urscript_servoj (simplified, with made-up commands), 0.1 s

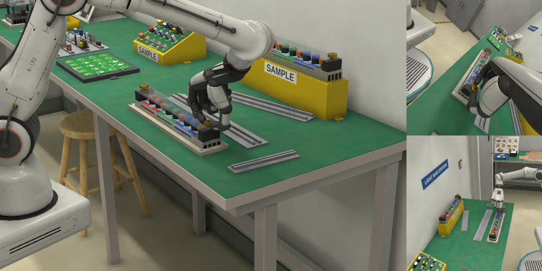R joints 41 20 94 -1 108 -166, 487 -210 59, 5 5 -100, 13 99 6, 14, tips 24 41 154, 24 92 157, 9 62 105, -14 57 94, -30 55 84. Torso joints 334. Base. Camera -588 -1281 688, 64 66 -39, 71 -71 -3
servoj([0.7084, 0.3478, 1.6395, -0.0093, 1.8894, -2.9015])
rq_move(229)
set_thumb([0.024, 0.041, 0.154])
set_index([0.024, 0.092, 0.157])
set_middle([0.009, 0.062, 0.105])
set_ring([-0.014, 0.057, 0.094])
set_little([-0.030, 0.055, 0.084])
set_torso([0.334])
set_base([0.000, 0.000, 0.0000])

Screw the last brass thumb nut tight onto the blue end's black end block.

servoj([0.7077, 0.3488, 1.6386, -0.0126, 1.8903, -2.8965])
rq_move(237)
set_thumb([0.025, 0.045, 0.154])
set_index([0.025, 0.086, 0.157])
set_little([-0.030, 0.056, 0.084])
